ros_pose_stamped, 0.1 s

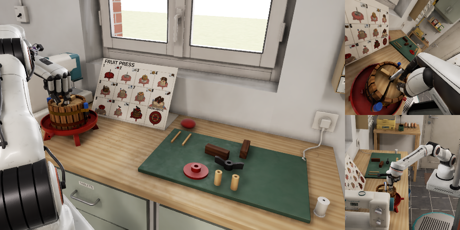R 367 561 172, 3 -9 -100, 52 -85 9, 0, tips 22 51 176, 23 80 178, 9 64 89, -15 61 79, -31 59 72. Base. Camera -15 -449 582, 65 63 -42, 71 -71 3
pose: {position: {x: 0.3670, y: 0.5606, z: 0.1716}, orientation: {x: 0.961, y: 0.273, z: 0.000, w: 0.047}}
gripper: {position: 0.0000}
thumb: {thumb_x: 0.0221, thumb_y: 0.0511, thumb_z: 0.1761}
index: {index_x: 0.0234, index_y: 0.0798, index_z: 0.1780}
middle: {middle_x: 0.0091, middle_y: 0.0640, middle_z: 0.0891}
ring: {ring_x: -0.0145, ring_y: 0.0613, ring_z: 0.0794}
little: {little_x: -0.0312, little_y: 0.0592, little_z: 0.0722}
base: {forward: 0.0000, left: 0.0000, turn_left: 0.000}

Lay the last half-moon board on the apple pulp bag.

pose: {position: {x: 0.3674, y: 0.5607, z: 0.1721}, orientation: {x: 0.961, y: 0.273, z: 0.000, w: 0.047}}
thumb: {thumb_x: 0.0225, thumb_y: 0.0763, thumb_z: 0.1670}
index: {index_x: 0.0278, index_y: 0.0529, index_z: 0.1662}
middle: {middle_x: 0.0090, middle_y: 0.0634, middle_z: 0.0894}
ring: {ring_x: -0.0145, ring_y: 0.0611, ring_z: 0.0794}
little: {little_x: -0.0304, little_y: 0.0589, little_z: 0.0728}
